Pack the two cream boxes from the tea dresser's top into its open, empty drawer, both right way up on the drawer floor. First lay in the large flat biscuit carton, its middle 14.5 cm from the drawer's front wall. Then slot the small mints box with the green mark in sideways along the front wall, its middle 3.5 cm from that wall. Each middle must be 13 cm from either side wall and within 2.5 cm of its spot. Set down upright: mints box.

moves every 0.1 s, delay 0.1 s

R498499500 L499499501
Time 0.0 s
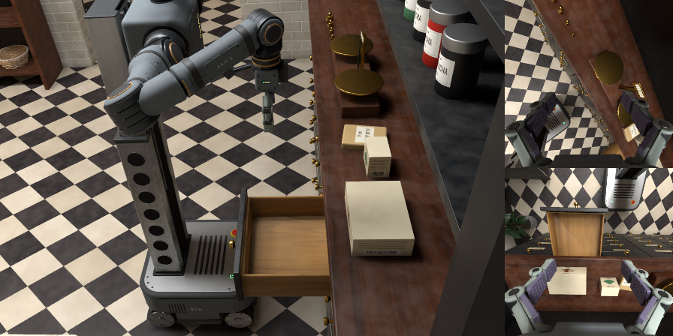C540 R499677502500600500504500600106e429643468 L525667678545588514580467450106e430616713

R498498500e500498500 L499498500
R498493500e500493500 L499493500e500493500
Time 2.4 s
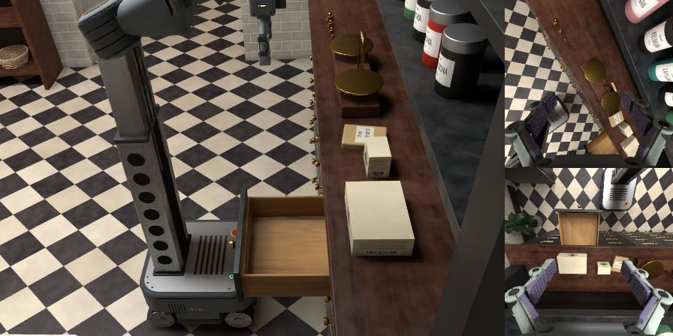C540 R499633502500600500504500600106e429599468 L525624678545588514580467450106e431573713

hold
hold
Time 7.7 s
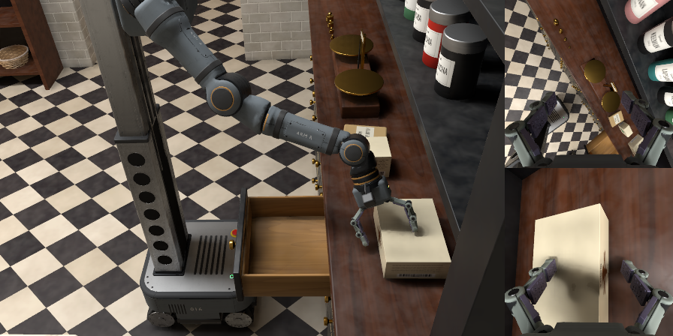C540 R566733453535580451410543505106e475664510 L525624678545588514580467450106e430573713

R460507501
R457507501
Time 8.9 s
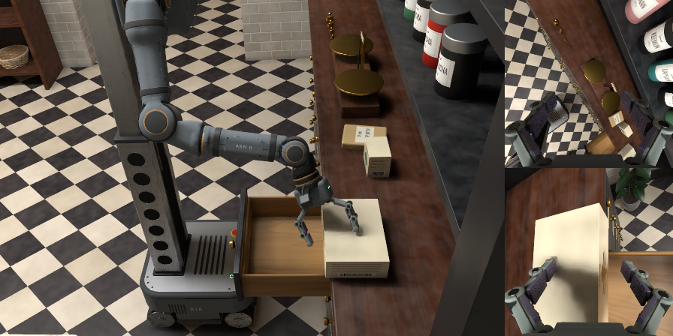C540 R530733455536579451410544504106e431671495 L525624678545588514580467450106e431573713

R471506500
R480506500
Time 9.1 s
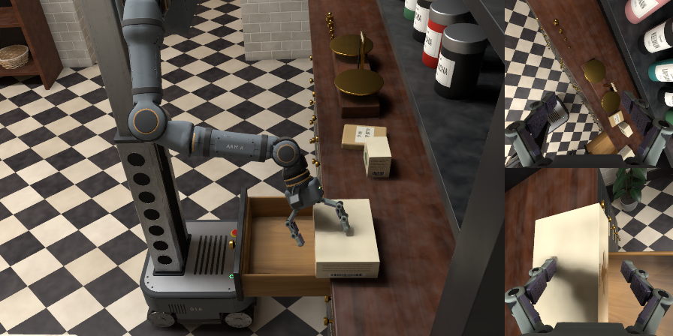C540 R527733455536579451410544504106e429670493 L525624678545588514580467450106e431573713

hold
hold
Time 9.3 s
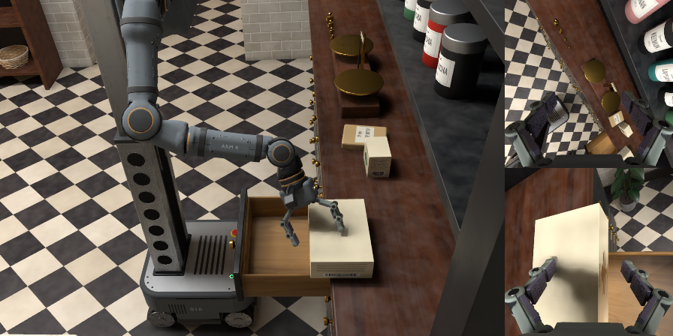C540 R524733455536579451410544504106e426668492 L525624678545588514580467450106e431573713

hold
hold
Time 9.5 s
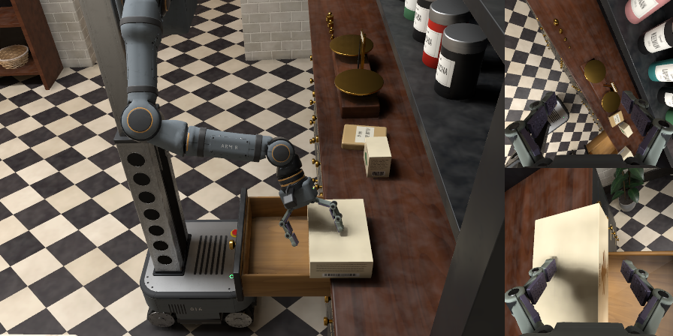C540 R524733455536580451410543504106e426668491 L525624678545588514580467450106e431573713

hold
R494503498500501501500
R495500498500501497500
R494499499499500491500
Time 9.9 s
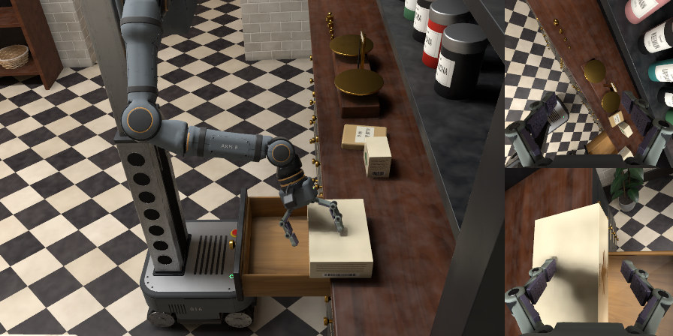C540 R524733455536580451410543505106e425668491 L525624678545588514580467450106e431573713

R496498500499500484500
R496498502498500479500
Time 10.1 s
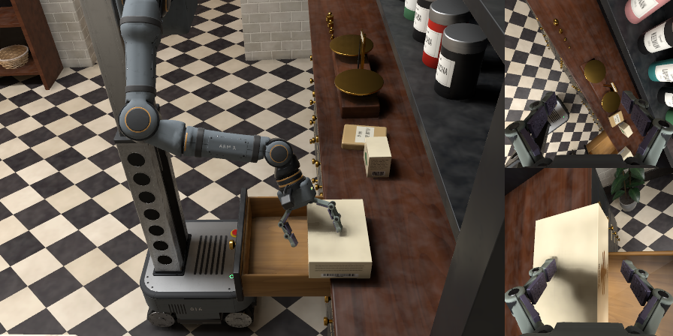C540 R524734455538578451412546505106e424667490 L526624678545588514580467450106e430573713

R497500504498499476500
R497502505498499475500
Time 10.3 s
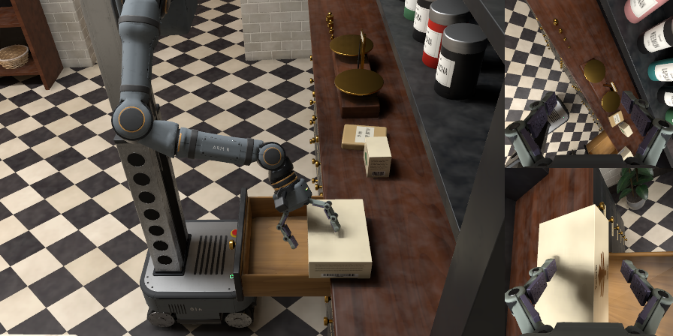C540 R523733454546573450417556505106e420665489 L525624678545588514580467450106e430573713

R498503505499499474500
R501503503499499475500
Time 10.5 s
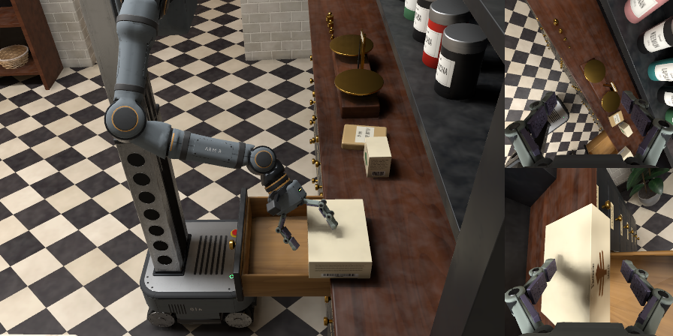C540 R523734455558564449428569504106e415665490 L525624678545588514580467450106e430573713

R505504501499499477500
R514505498499499480500
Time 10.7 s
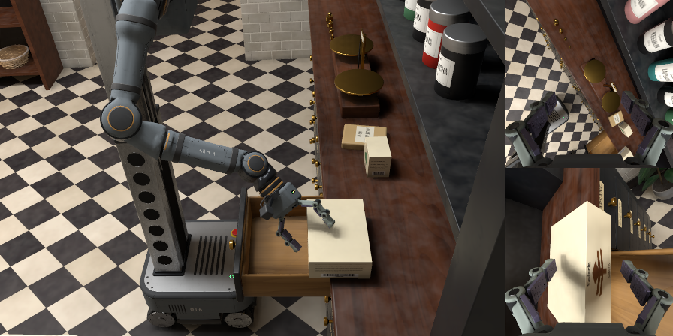C540 R523734456567555449438578503106e413667493 L525624678545588514580467450106e430573713

R522505496499500483500
R524502495499500486500
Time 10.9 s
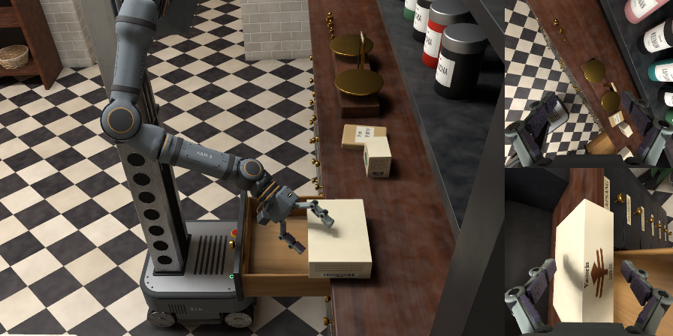C540 R524735455571549449445583503106e413668494 L525624678545588514580467450106e430573713

R522498495499500489493
R514489497
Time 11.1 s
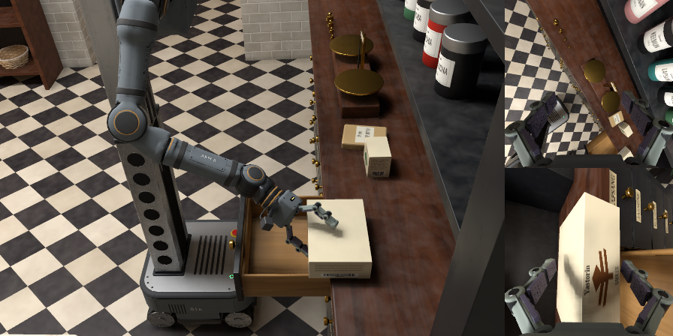C540 R529736454575542449452588503106e416672498 L525624678545588514580467450106e430573713

R507481499500500496472
R501471502
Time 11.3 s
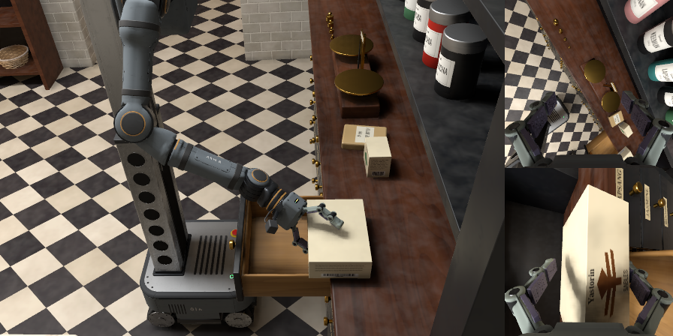C540 R532735454577538449457590502103e419673499 L526624678545588514580467450106e431573713

R499467505500500499473
R501467505
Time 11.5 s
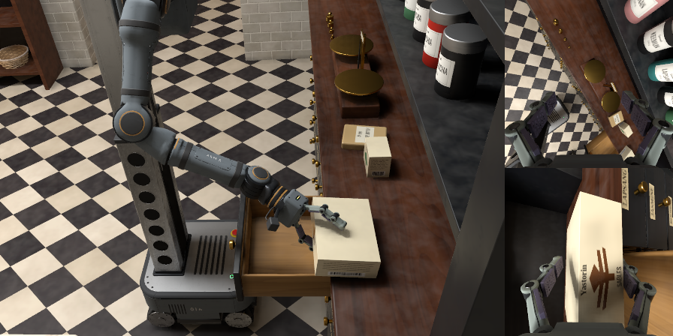C540 R532730454578538449458591503077e416670496 L525624678545588514580467450106e430573713

R500476505
R500485503
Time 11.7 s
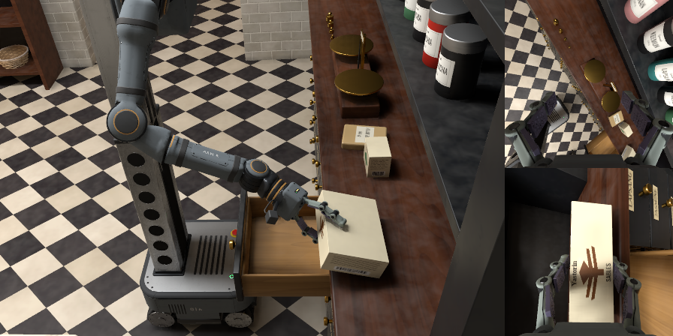C540 R532725455578537449458591503068e415668493 L525624678545588514580467450106e430573713

hold
R498496501
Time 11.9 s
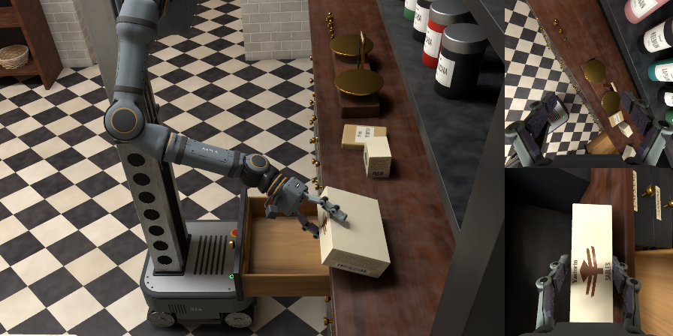C540 R532723455578537449458591502068e415667493 L525624678545588514580467450106e430573713

R498497501499500500479
hold
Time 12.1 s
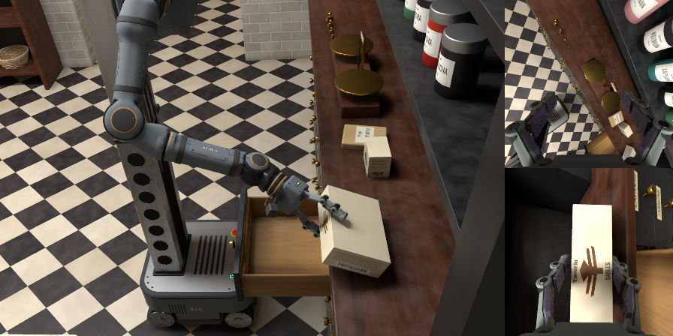C540 R532723455578538449458591503068e415667492 L526624678545588514580467450106e430573713

hold
hold
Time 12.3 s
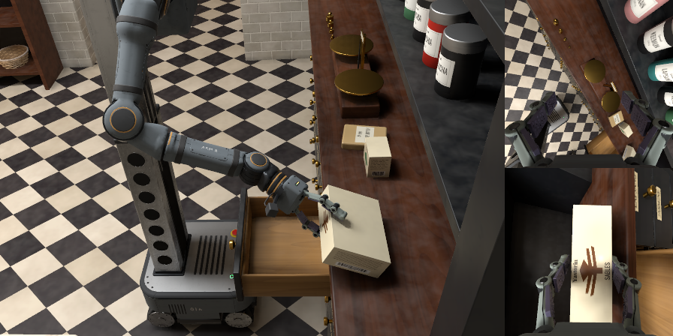C540 R532723455578537449458591502068e415667492 L525624678545588514580467450106e430573713

hold
hold
hold
